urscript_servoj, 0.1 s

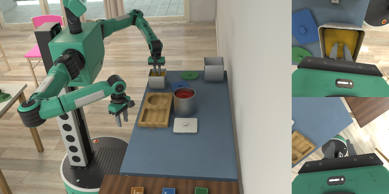R joints 103 92 -98 126 -87 94 -119, 397 -458 243, 0 0 -100, -45 -89 0, 37. L joints 83 63 -102 124 77 -76 -33, 452 289 97, 0 0 -100, -100 9 0, 18. Torso joints 626. Base. Camera 790 -1594 1131, -19 82 -54, 98 17 -9
servoj([1.7987, 1.5987, -1.7163, 2.1982, -1.5268, 1.6408, -2.0696]) # right
rq_move(169) # right
servoj([1.4427, 1.1045, -1.7810, 2.1585, 1.3365, -1.3293, -0.5703]) # left
rq_move(213) # left
set_torso([0.626])
set_base([0.000, 0.000, 0.0000])

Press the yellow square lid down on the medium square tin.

servoj([1.4434, 1.1042, -1.7804, 2.1586, 1.3375, -1.3297, -0.5699]) # left
rq_move(254) # left
